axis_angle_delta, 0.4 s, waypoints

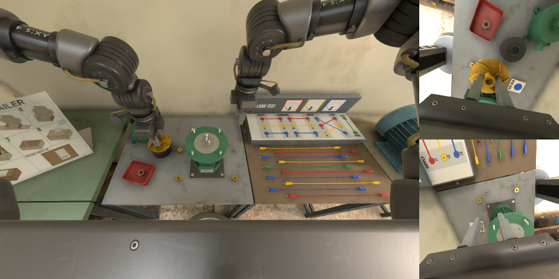R 501 -115 276, 0 0 -100, -100 -3 0, 38. L 426 195 234, 0 0 -100, 100 0 0, 27. Base. Head 0 55. Camera 122 0 668, 57 0 -82, 0 -100 0

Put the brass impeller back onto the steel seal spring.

right position: 1.0 -2.2 -9.6; rotation: -0.24 -0.17 0.96 1.4
left position: 0.6 -5.7 6.7; rotation: 0.10 0.98 0.14 0.1; gripper: 0.0
